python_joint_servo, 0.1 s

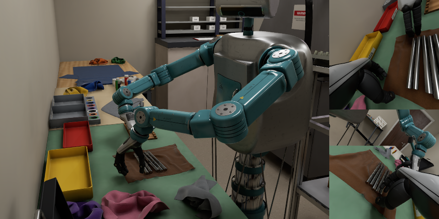R joints 63 33 -72 77 103 -62 -66, 484 -95 39, -1 10 -99, -9 99 10, 24, tips 15 27 124, 21 66 125, 4 66 125. L joints 70 29 -80 85 57 -61 25, 532 102 36, -16 11 -98, -82 54 20, 46, tips 15 -17 124, 21 -78 126, 4 -77 125. Torso joints 342. Base. Camera 712 1114 589, -27 -91 -31, -96 28 0
right.servo_j([1.105, 0.570, -1.248, 1.347, 1.791, -1.074, -1.155])
right.gripper.move(0.024)
right.move_thumb(0.015, 0.027, 0.124)
right.move_index(0.021, 0.066, 0.125)
right.move_middle(0.004, 0.066, 0.125)
left.servo_j([1.217, 0.503, -1.403, 1.484, 0.993, -1.069, 0.439])
left.gripper.move(0.046)
left.move_thumb(0.015, -0.017, 0.124)
left.move_index(0.021, -0.078, 0.126)
left.move_middle(0.004, -0.077, 0.125)
torso.move(0.342)
base.move(0.000, 0.000, 0.000)

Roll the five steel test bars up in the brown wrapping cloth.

right.servo_j([1.122, 0.528, -1.249, 1.284, 1.782, -1.083, -1.161])
right.gripper.move(0.028)
right.move_thumb(0.015, 0.024, 0.124)
right.move_index(0.021, 0.069, 0.125)
right.move_middle(0.004, 0.069, 0.125)
left.servo_j([1.214, 0.514, -1.397, 1.466, 1.071, -1.001, 0.243])
left.move_index(0.021, -0.077, 0.126)
